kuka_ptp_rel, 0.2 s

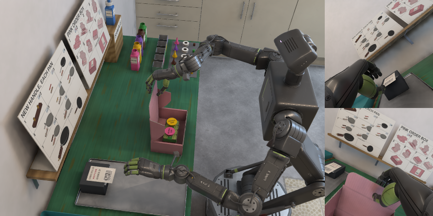R joints 89 24 -74 97 40 -75 77, 606 -5 1092, 33 24 -91, 94 -2 33, 26, tips 15 26 124, 21 67 125, 4 67 125, -13 68 121, -28 70 109. L joints 32 48 -39 90 -30 -24 84, 663 322 929, 79 -1 -62, -62 2 -79, 27, tips 15 -26 124, 21 -68 125, 4 -69 125, -12 -70 122, -27 -72 109. Torso joints 400. Base. Camera 452 1118 2160, 7 -69 -72, -99 -12 2

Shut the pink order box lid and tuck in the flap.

R: PTP_REL {A1 -0.26, A2 -0.18, A3 -0.15, A4 -0.05, A5 -0.37, A6 0.06, A7 0.26}
R: GRIP(26.1)
L: PTP_REL {A1 -0.01, A2 -0.06, A3 0.09, A4 -0.26, A5 -0.08, A6 0.23, A7 0.10}
L: GRIP(29.4)
